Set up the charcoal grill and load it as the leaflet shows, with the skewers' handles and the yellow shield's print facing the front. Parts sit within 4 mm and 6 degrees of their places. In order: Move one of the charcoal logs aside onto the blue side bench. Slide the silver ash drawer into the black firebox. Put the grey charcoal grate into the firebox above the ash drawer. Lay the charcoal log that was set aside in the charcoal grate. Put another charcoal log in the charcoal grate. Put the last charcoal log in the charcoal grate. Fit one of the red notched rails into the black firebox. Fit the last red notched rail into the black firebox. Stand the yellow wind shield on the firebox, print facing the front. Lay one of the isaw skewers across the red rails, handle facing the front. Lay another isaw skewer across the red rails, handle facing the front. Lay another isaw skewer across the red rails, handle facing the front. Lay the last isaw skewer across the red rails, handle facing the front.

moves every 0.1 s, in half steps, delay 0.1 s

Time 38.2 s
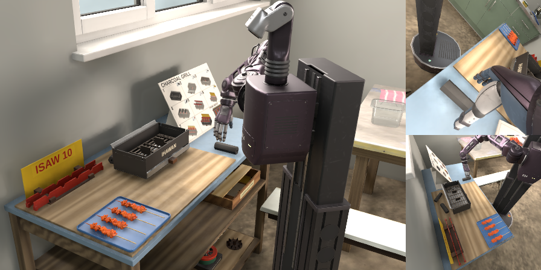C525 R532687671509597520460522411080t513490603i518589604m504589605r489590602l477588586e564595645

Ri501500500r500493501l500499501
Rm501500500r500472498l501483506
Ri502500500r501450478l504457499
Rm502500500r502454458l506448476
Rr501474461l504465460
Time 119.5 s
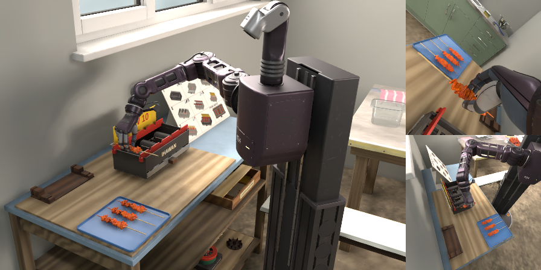C525 R440668598501600501451501413020t513521605i520554606m506554606r492535550l482534545e507606642

R514516600
R510520580
R507518558
R505514535t500508498
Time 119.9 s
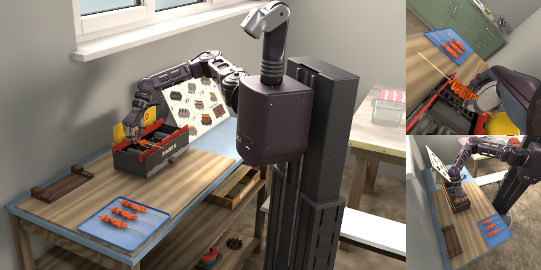C525 R443671617501600501451501413020t513521605i520554606m506554606r492535550l482534545e513605644

hold
hold
hold
hold
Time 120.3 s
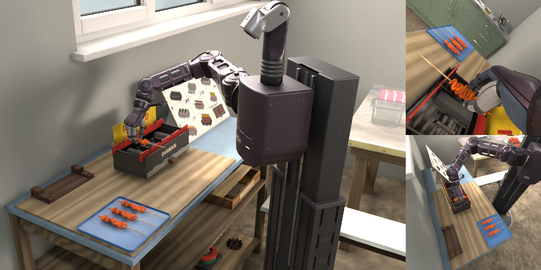C525 R443672621501600501451501413020t513521605i520554606m506554606r492535550l482534545e513605644

hold
hold
R499500496
hold
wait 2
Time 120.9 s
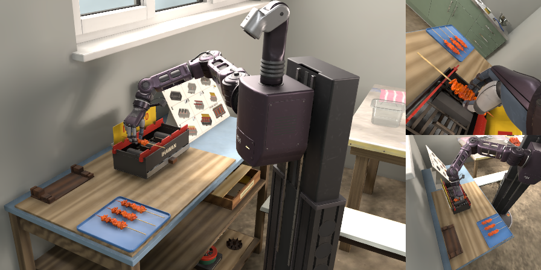C525 R443673620501600501451501413020t513521605i520554606m506554606r492535550l482534545e513605644

R496514499
R494528500502498501500
R494532500
R496526501t500506499i499497499m499497499
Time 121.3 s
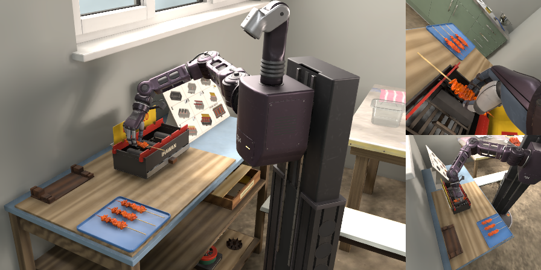C525 R442676621500600502452502412020t513521605i520554606m506554606r492535550l482534545e512605643

R498514499t500502500i500499500m500499500
Rt500499500i500501500m500501500
Rt500497500i500503500m500503500
Rt500495500i500505500m500505500
